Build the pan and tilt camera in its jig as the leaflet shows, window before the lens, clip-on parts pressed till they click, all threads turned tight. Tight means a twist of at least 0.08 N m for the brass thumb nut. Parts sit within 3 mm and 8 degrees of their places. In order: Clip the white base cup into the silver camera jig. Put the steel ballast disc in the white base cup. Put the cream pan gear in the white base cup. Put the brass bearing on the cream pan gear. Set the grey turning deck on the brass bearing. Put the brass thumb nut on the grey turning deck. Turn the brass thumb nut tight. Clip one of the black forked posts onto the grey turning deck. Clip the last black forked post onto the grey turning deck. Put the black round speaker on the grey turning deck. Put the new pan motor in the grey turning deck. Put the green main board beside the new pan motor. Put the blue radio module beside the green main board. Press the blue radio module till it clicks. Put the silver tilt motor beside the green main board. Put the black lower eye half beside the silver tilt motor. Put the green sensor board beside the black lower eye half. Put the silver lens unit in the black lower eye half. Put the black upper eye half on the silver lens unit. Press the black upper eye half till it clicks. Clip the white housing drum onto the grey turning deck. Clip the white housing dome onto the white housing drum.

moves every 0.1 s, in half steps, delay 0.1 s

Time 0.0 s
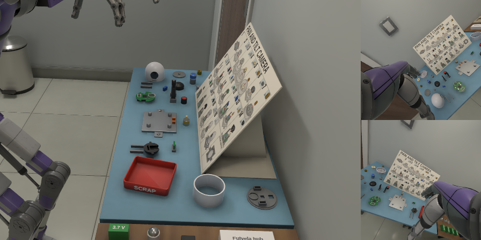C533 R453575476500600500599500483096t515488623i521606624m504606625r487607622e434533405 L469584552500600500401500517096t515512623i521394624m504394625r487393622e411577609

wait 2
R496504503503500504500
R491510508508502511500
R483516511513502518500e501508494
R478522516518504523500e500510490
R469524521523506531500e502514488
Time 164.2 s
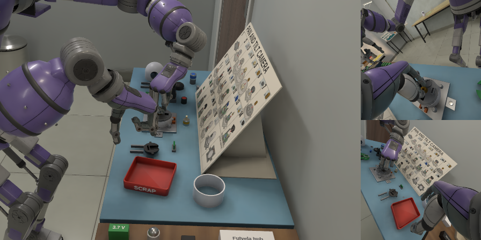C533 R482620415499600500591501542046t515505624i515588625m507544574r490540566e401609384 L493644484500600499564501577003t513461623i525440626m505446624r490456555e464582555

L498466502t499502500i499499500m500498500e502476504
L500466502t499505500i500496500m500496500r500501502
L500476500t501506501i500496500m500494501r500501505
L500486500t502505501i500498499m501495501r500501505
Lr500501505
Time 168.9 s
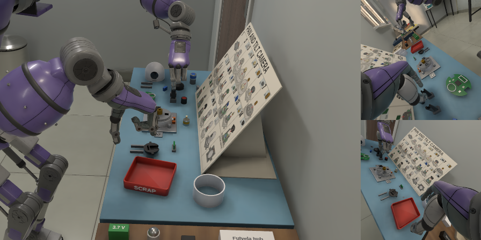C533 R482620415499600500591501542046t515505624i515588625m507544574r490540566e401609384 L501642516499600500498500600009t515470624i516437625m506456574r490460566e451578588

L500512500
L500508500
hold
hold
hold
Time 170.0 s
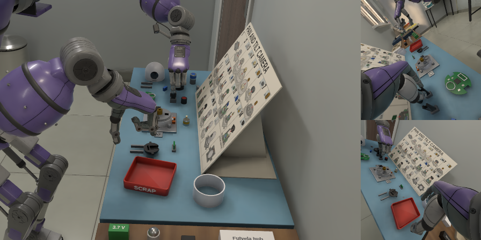C533 R482620415499600500591501542046t515505624i515588625m507544574r490540566e401609384 L501645516499600500498500600001t515464624i516441625m506456574r490460566e451579588

Lt500497500i500503500
Lt500497500i500503500
Lt500497500i500504500
Lt500496500
Lt500497499i500503499m500500499
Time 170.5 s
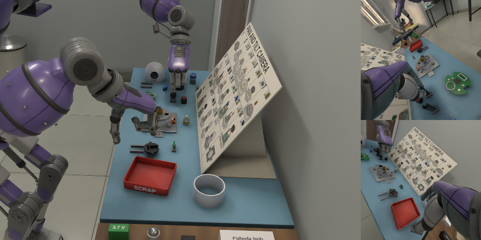C533 R482620415499600500591501542046t515505624i515588625m507544574r490540566e401609384 L501644516499600500498500600000t515461625i516444626m506456574r490460566e451579588

Lt501494497i501506497m500500497r500500497
hold
Lt501493498i501507498m500500497r500500497
Lm500500497r500500497
Lm500500497
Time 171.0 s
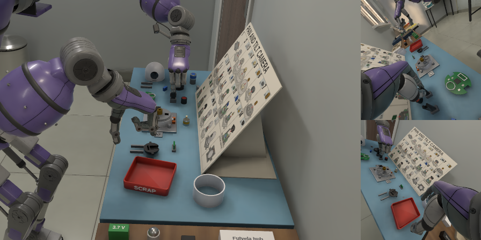C533 R482620415499600500591501542046t515505624i515588625m507544574r490540566e401609384 L501645516499600500498500600000t515461624i516445625m506456571r490460562e451579588

Lm500500497r500500497
L500496500
L500490500m500500497r500499498
L500476500
L500458500e498474504
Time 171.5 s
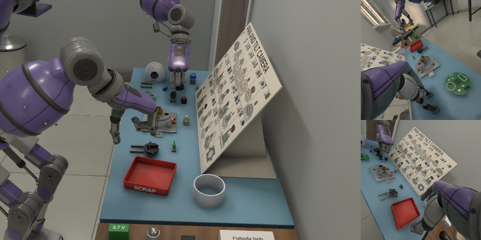C533 R482620415499600500591501542046t515505624i515588625m507544574r490540566e401609384 L501643516499600500498500600000t515461624i516445625m506456566r490459559e451578588

L498436498m500499498r500499499
L498416496
L490426478
L476462446500498500500
L466496420e518484472
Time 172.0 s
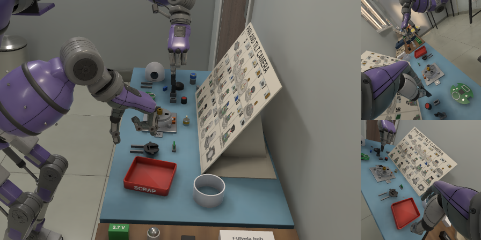C533 R482620416499600500591501542046t515505624i515588625m507544574r490540566e401609384 L499627512500600500498500600000t515461624i516445625m506455564r490458558e451571588

L460508408e524486462
L464510418e522488462
L468512430
L478512450500500498500
L488520472
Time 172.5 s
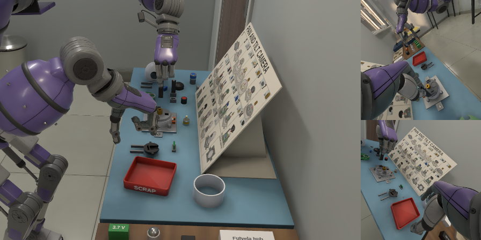C533 R482620415499600500591501542046t515505624i515588625m507544574r490540566e401608384 L491629493500600500497500600000t515461624i516445625m506455564r490458558e456568580

L494518486
L498518496
L500512500
hold
L500500500
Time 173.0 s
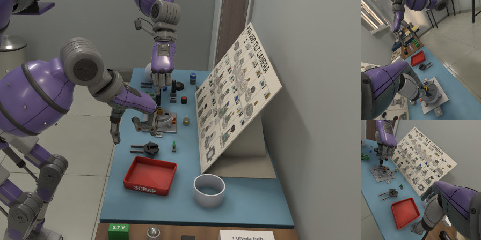C533 R482620416499600500591501542046t515505624i515588625m507544574r490540566e401609384 L490633490500600500498500600000t515461624i516445625m506455564r490458558e457570578

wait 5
L500500500498498500500
L502502500496496502500
L502502500494494502500
L500502502494494502500
L500504502496494502500
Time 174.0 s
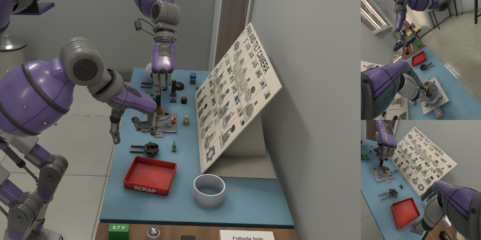C533 R482620415499600500591501542046t515505624i515588625m507544574r490540566e401609384 L490633490499600497494503600000t515461624i516445625m506455564r490458558e457571579

L500506500
L500510500
L500510500
L500508500
L500508500
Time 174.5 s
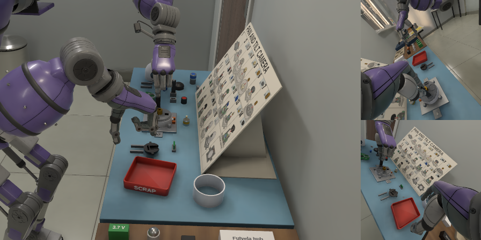C533 R482620415499600500591501542046t515505624i515588625m507544574r490540566e401609384 L490635490499600496492504600000t515461624i516445625m506455564r490458558e457572579

L500506500
hold
hold
L500504500t502487496i502512496m500501501
L500506500t503480492i504519492
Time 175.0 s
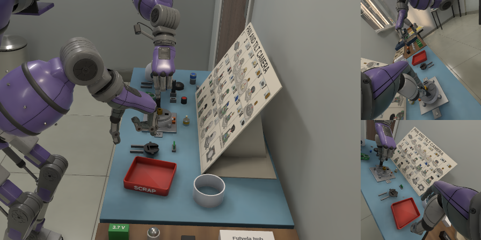C533 R482620415499600500591501542046t515505624i515588625m507544574r490540566e401609384 L490636490499600496492504600000t515461624i516445625m506455564r490458558e457572579

L500508502t503478491i504521490m500500499r500499499
L500510502i504522490
L500510502500500500500
Li504521490m500500499r500500499
hold
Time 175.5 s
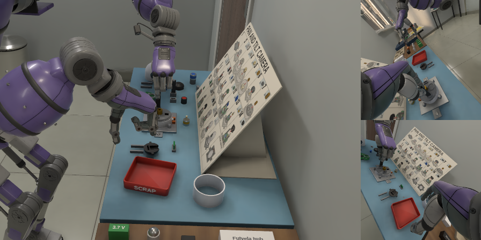C533 R481620415499600500591501542046t515505624i515588625m507544574r490540566e401609384 L490636490499600495492504600000t515459624i517446625m506455563r490457556e457573579

hold
L500510502
L500512504
L500514504
L500516504
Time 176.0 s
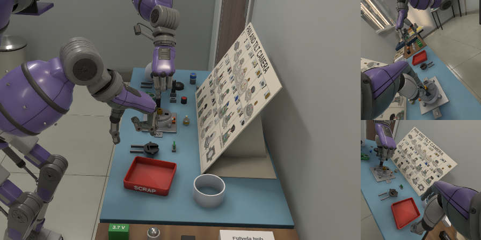C533 R481620415499600500591501542046t515505624i515588625m507544574r490540566e401609384 L490636490499600495492505600000t515459624i516446625m506455563r490457556e457573580

L500520502
L498522502
hold
hold
L498510504t503484494i503516494
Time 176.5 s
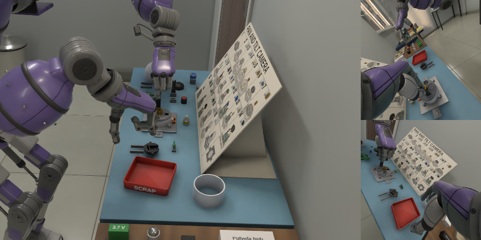C533 R481620416499600500591501542046t515505624i515588625m507544574r490540566e401609384 L490636490500600495492505600000t515459624i516446625m506455563r490457556e457573580

L498502504t501494498i501506498e500490500
L500502502t500501500i500500499e500492500
L500500500t500502500i500499499
L500496500t500502500i500499500
L500484500t500502500i499498500
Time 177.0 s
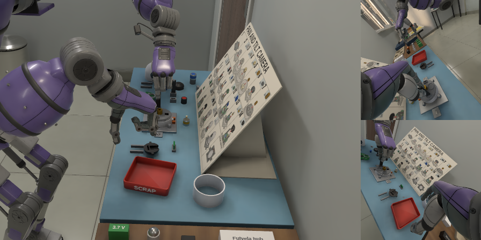C533 R482620415499600500591501542046t515505624i515588625m507544574r490540566e401609384 L490636491499600496492504600000t514462624i516443625m506455563r490457556e457572580

L500464500t500506500i499495500m500500502r500501502
L502450506t500506500i499494500m500501505r500501505
L510456534502502500500i499496500m500501504r500501505
L520476566504504500500m500502505r500501506e478492536
L528496588504504500500m500502504r500501505e474502542
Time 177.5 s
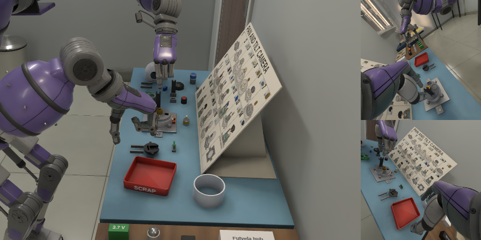C533 R482620415499600500591501542046t515505624i515588625m507544574r490540566e401609384 L492627495499600497493503600006t514468624i515438625m507456568r490458561e455569582

L530510594504504500500t501501500m500501504r500501504e474510540
L530522594504504500500e474518538
L528526590504504500500m500499502e478516530
L524528580504504500500
L520522564m500499502
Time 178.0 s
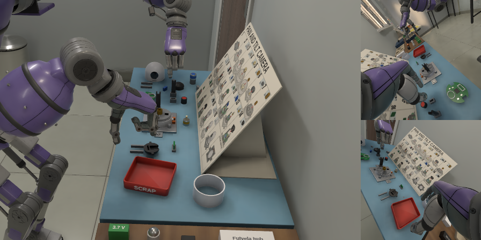C533 R482620415499600500591501542046t515505624i515588625m507544574r490540566e401609384 L499631519499600500497500600007t515469624i515438625m507458572r490460566e449572592

L514522544502502500500
L508520526
L504518510502500500500
L502514502
hold
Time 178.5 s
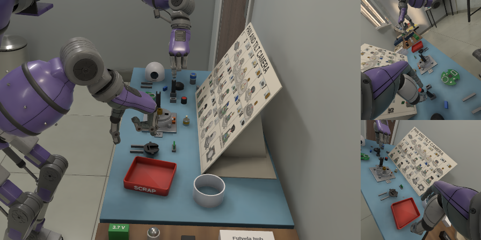C533 R482620415499600500591501542046t515505624i515588625m507544574r490540566e401609384 L501636527499600501498499600007t515469624i515438625m507457574r490460566e447575594

hold
hold
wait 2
L500510498t500501500i500499500
L500520496498500498500
L500528496
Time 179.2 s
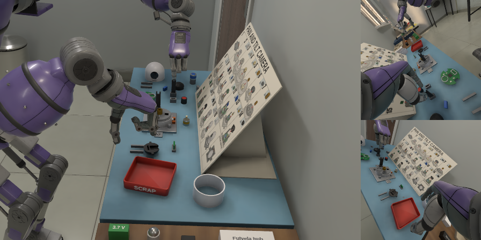C533 R482620415499600500591501542046t515505624i515588625m507544574r490540566e401609384 L501639527500600501498499600008t515470624i515437625m507457574r490460566e447576594

L500528500
L500524500
L500518500
L500512500
L500508500
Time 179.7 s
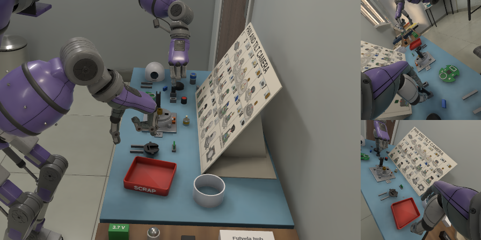C533 R482620415499600500591501542046t515505624i515588625m507544574r490540566e401609384 L501644526500600500498500600008t515470624i515437625m507457574r490460566e447579593

L500504500
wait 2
Lt500498500i500501500
Lt500496500i500504500
Lt500496500
Lt500496500i500504500
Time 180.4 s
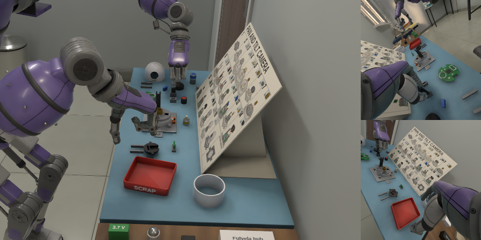C533 R482620415499600500591501542046t515505624i515588625m507544574r490540566e401609384 L501645526500600500498500600005t515467624i515439625m507457574r490460566e447579593

Lt500496500i501504500
Li501504500
Lt500496500i501504500
Lt500496500i500504500
Lt500496500i500504500
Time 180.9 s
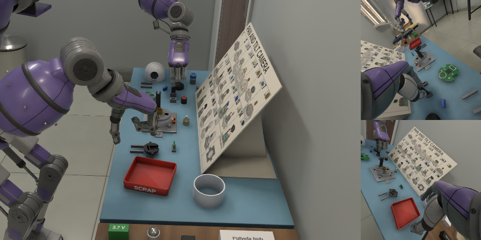C533 R482620415499600500591501542046t515505624i515588625m507544574r490540566e401609384 L501645526500600500498500600000t515462624i516444626m507457574r490460566e447579593

Lt500497499i500503499
Lt500494497i501507497m500500497r500500497
hold
Lt501492498i502508498m500500497r500500497
Li501507498m500500497r500500497
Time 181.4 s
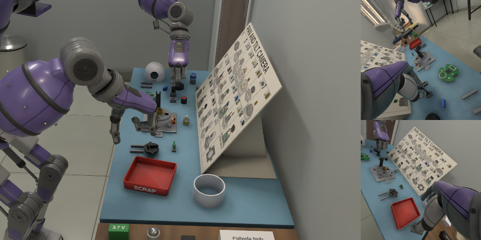C533 R482620415499600500591501542046t515505624i515588625m507544574r490540566e401609384 L501645526500600500498500600000t515462624i516446625m507457571r490460563e447579593

Lm500500497
Lm500500497r500500497
hold
Lm500500497r500499498
L500492500
L500482500e502486500
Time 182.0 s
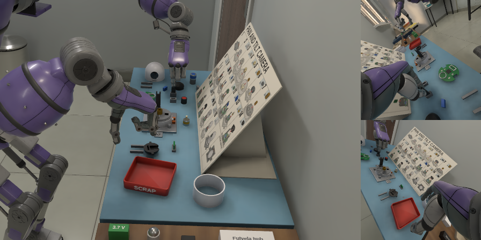C533 R482620415499600500591501542046t515505624i515588625m507544574r490540566e401609384 L501645526500600500498500600000t515461625i516446626m507457567r490459559e447579593

L498464494m500499499r500499499
L496448482
L490436456
L484432432500502502500
L480432418e522466470
